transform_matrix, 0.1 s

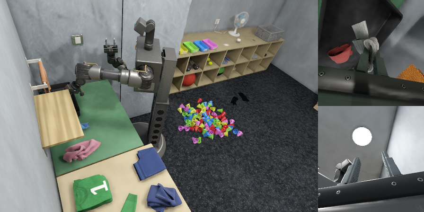R 341 -194 1276, 0 24 97, 99 16 -4, 50. L 657 110 906, 61 19 -77, 55 61 58, 12. Base. Camera 155 1322 2058, -14 -71 -69, -99 6 15
right matrix: 0.169 0.986 -0.001 0.341 -0.956 0.164 0.244 -0.194 0.241 -0.040 0.970 1.276; gripper: 0.050
left matrix: -0.577 0.546 0.608 0.657 0.772 0.608 0.186 0.110 -0.268 0.576 -0.772 0.906; gripper: 0.012
base: 0.000 0.000 0.000

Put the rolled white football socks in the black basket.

right matrix: 0.168 0.986 -0.001 0.340 -0.956 0.164 0.243 -0.195 0.240 -0.040 0.970 1.276
left matrix: -0.572 0.544 0.614 0.684 0.775 0.603 0.187 0.119 -0.269 0.583 -0.767 0.889; gripper: 0.007
